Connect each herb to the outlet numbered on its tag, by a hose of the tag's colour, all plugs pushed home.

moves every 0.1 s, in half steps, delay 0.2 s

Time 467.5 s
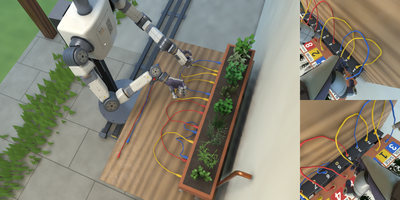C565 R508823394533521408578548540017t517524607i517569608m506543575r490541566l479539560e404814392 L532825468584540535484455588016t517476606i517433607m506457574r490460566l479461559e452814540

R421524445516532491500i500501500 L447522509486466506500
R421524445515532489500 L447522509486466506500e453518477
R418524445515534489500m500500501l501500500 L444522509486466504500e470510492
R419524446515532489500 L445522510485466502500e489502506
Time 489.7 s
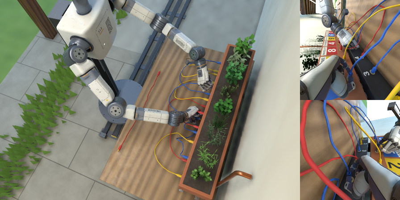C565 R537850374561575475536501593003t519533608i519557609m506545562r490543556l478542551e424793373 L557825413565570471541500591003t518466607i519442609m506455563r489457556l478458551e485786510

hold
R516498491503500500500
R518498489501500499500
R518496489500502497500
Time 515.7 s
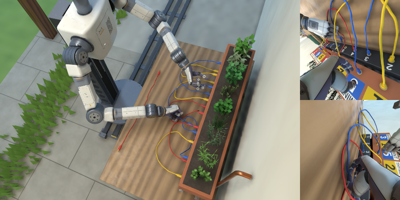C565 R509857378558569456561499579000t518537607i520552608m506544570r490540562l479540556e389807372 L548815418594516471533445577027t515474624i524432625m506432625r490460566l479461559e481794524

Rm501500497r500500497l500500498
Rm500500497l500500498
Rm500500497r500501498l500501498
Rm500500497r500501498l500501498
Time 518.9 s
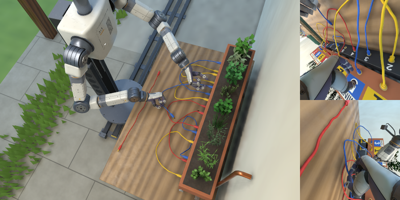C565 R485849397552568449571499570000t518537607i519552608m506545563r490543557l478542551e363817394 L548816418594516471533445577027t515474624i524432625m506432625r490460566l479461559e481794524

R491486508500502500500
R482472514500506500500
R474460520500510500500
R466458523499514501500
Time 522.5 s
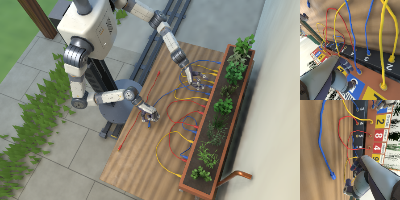C565 R464842367499569427600499498016t517525607i517568608m507544574r490540566l479539560e359817401 L548816418594516471533445577027t515474624i524432625m506432625r490460566l479461559e481794524

R496516499500502500500
R491532498500504500500
R486550498500504500500
R483558498500504500500
R489552498500504500500
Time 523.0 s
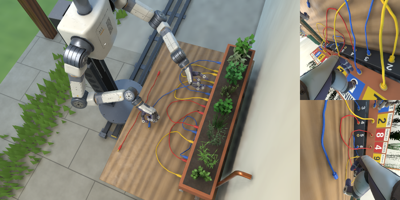C565 R463847367498568427600499496016t517525607i517568608m507544574r490540566l479539560e358818403 L548816418594516471533445577027t515474624i524432625m506432625r490460566l479461559e481794524

R496538499t500505500i501495500
R500524500
R500512500i500495500
R500504500i500495500
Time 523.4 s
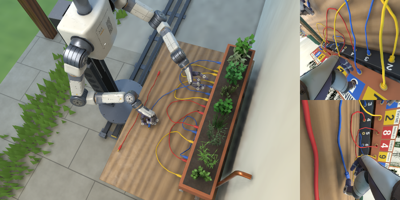C565 R461856367496568427600499494012t517528607i518566608m507544574r490540566l479539560e357818406 L548816418594516471533445577027t515474624i524432625m506432625r490460566l479461559e481794524

Rt500501500i500495500e500498492
Rt500502500i501495500
Rt500503500i501495500
Rt500504500i501495500
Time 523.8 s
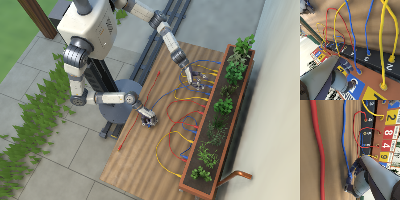C565 R461857367496568427600499494006t517531607i518560608m507544574r490540566l479539560e357818405 L548815418594516471533445577027t515474624i524432625m506432625r490460566l479461559e481794524

Rt500501499i500498499
Rt501505496i501494496m500500498r500500498l500501498
Rt502509494i502491493m500500497r500500497l501500497
Rt501505497i501495496m500500497r500500497l501501497
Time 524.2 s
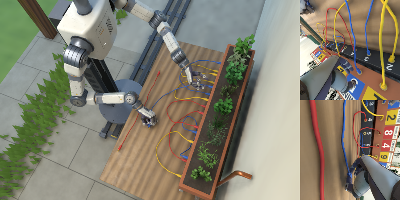C565 R461857367496568427600499494004t517532607i518557609m507544574r490540566l479539560e357818405 L548816418594516471533445577027t515474624i524432625m506432625r490460566l479461559e481794524

Rt500503498i500495497m500500497r500500497l501501497
Rm500500497r500500497
Rm500500497r500500497l500500498
Rm500500497r500500497l500500498
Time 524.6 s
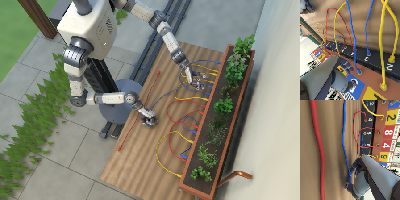C565 R461857367496568427600499494003t518533606i518558608m507544570r490540562l479540556e357818405 L548816418594516471533445577027t515474624i524432625m506432625r490460566l479461559e481794524

hold
R500498500i501495497m500500497r500501497l500501498
R503488500
R511472499500498500500
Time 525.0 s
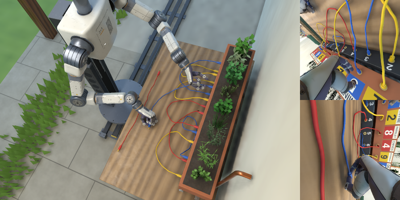C565 R461857367496568427600499494003t518533606i518558608m507544566r490540558l479541553e357818405 L548816418594516471533445577027t515474624i524432625m506432625r490460566l479461559e481794524

R528448498500488500500m500501498r500501499l500501498
R548430497500478500500
R562420497500470500500
R571420496500464500500r499501499
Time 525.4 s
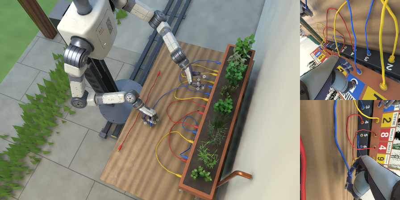C565 R467847367502568427600499502003t518533606i518558608m507545563r490541557l478542551e360817399 L548815418594516471533445577027t515474624i524432625m506432625r490460566l479461559e481794524

R578424497500462500500t500503498i501494497
R583430497500460500500t500505497i502493496r500501499
R590440495500460500500t500506497i502492496r500501500
R596452495501460501500t500507496i502491495
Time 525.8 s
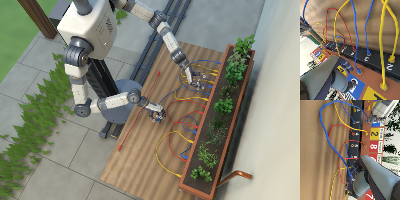C565 R481833366519568429597499525003t518533606i518558608m507545563r490542556l478542551e367814386 L548815418594516472533445577027t515474624i524432625m506432625r490460566l479461559e481794524

R602458494503460500500t500508495i501490494
R603460496501460499500t500509495i501489494
R598468496501460499500
R588484498501458499500
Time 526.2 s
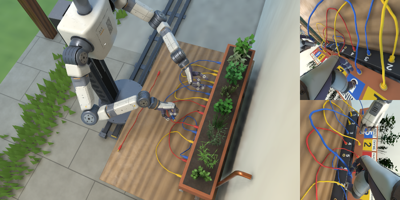C565 R502823365538568438586500552003t518533606i519558608m507545563r490543556l478542550e383806370 L548816418594516472533445577027t515474624i524432625m506432625r490460566l479461559e481794524

R565524499501458499500
R541564502501460501500e526472480
R523596502501460501500e518482489
R516606503501460499500e521490497
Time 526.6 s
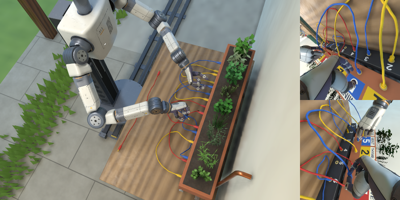C565 R519823366554568451567500574003t518533606i518558608m507545563r490543556l478542550e397795361 L548816418594516472533445577027t515474624i524432625m506432625r490460566l479461559e481794524

R516602506501464499500
R522586517501470499500t501510495
R533556532500480500500t501506497i502492496m500500499
R539530543t500505497i501493497
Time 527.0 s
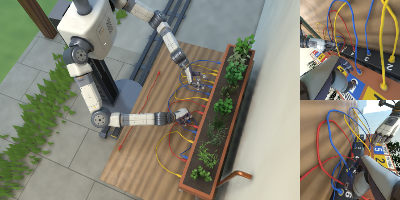C565 R524846368566569469543499590003t518533606i518558608m507545563r490543556l478542550e405794362 L548816418594516472533445577027t515474624i524432625m506432625r490460566l479461559e481794524

R535512539
R523508528
R512502514
hold
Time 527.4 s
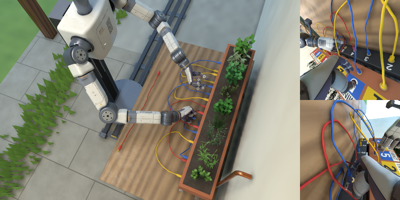C565 R531850375567569471540500592003t518533606i518558608m507545562r490543556l478542550e412796368 L548816418594516472533445577027t515474624i524432625m506432625r490460566l479461559e481794524

hold
hold
hold
R508500497500498503500
R517500493502496507500
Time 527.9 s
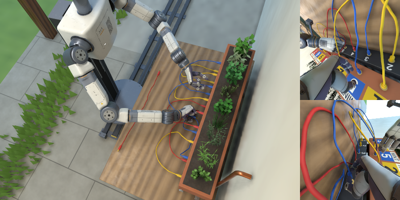C565 R531850376567569472540500592003t518533606i518558608m507545562r490543556l478542550e413796369 L548815418594516471533445577027t515474624i524432625m506432625r490460566l479461559e481794524

R522500493503494508500
R519500493503494508500
R512500495
hold
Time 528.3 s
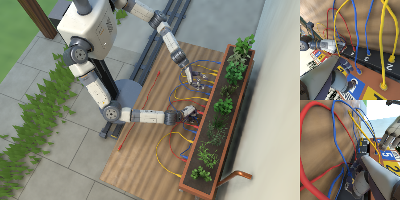C565 R534850375565572475537500593003t518533606i518558608m507545562r490543556l478542550e419794371 L548816418594516472533445577027t515474624i524432625m506432625r490460566l479461559e481794524

hold
hold
hold
R501500499
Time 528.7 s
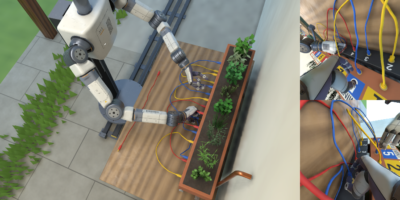C565 R535850375564573476536500593003t518533606i518558608m507545562r490543556l478542550e420794371 L548816418594516471533445577027t515474624i524432625m506432625r490460566l479461559e481794524

hold
R499498499
hold
hold
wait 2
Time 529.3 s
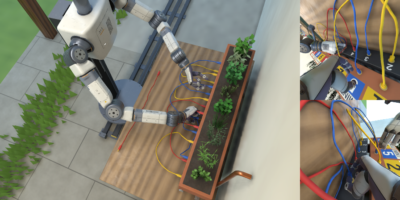C565 R535850374564573476536500593003t518533606i518558608m507545562r490543556l478542550e420794371 L548816418594516471533445577027t515474624i524432625m506432625r490460566l479461559e481794524

R501502499
hold
hold
hold
R503500500
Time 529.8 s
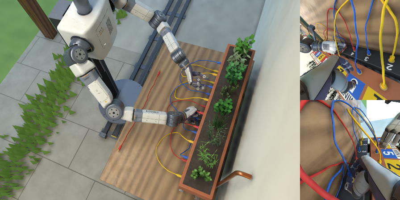C565 R535850374564573476536500593003t518533606i518558608m507545562r490543556l478542550e420794371 L548816418594516471533445577027t515474624i524432625m506432625r490460566l479461559e481794524

R504500498
R507498498
R507498498
R507500498
R507500498
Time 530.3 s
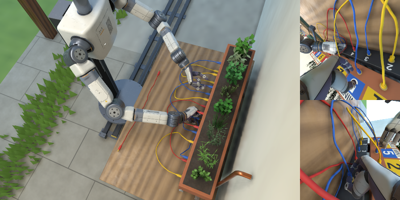C565 R537850374564573476536500593003t518533606i518558608m507545562r490543556l478542550e422793372 L548816418594516471533445577027t515474624i524432625m506432625r490460566l479461559e481794524

Rt501506497i502492496
Rt501508496i502491495
Rt501509496i502489495
Rt501510495i502488494
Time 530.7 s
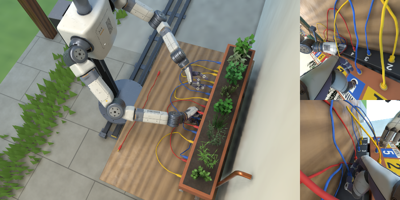C565 R537850374564573476536500593003t518533606i519558608m507545562r490543556l478542550e422793372 L548815418594516471533445577027t515474624i524432625m506432625r490460566l479461559e481794524

Rt501511494i502487493
Rt501513493i502487492
Ri500487492
hold
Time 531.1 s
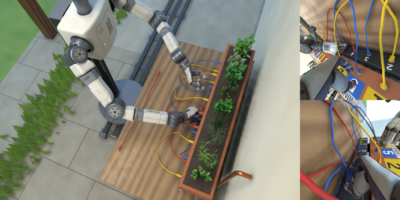C565 R537850374564572475536500593003t518533607i522557609m507545562r490543556l478542550e422793372 L548815418594516471533445577027t515474624i524432625m506432625r490460566l479461559e481794524

hold
hold
hold
hold
